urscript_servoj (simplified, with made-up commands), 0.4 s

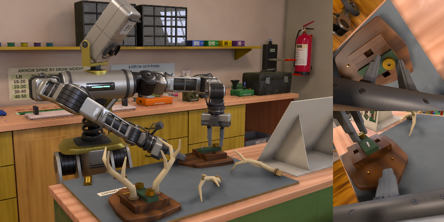R joints 90 -9 -124 99 -8 -40 -66, 358 243 40, 38 83 -41, 91 -41 0, 0. L joints 52 84 -53 114 -93 90 164, 355 395 76, 1 0 -100, 71 71 0, 34. Torso joints 365. Base. Camera 1568 -394 456, -89 42 -17, 43 90 0
right: servoj([1.5723, -0.1565, -2.1704, 1.7278, -0.1377, -0.6902, -1.1482])
right: rq_move(255)
left: servoj([0.9063, 1.4743, -0.9192, 1.9956, -1.6292, 1.5785, 2.8580])
left: rq_move(175)
set_torso([0.365])
set_base([0.000, 0.000, 0.0000])

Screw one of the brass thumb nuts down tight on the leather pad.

right: servoj([1.5712, -0.1654, -2.1841, 1.7165, -0.1164, -0.6730, -1.1503])
left: servoj([0.9067, 1.4696, -0.9191, 1.9905, -1.6315, 1.5804, 2.8549])
left: rq_move(251)
set_base([0.000, 0.000, -0.0001])
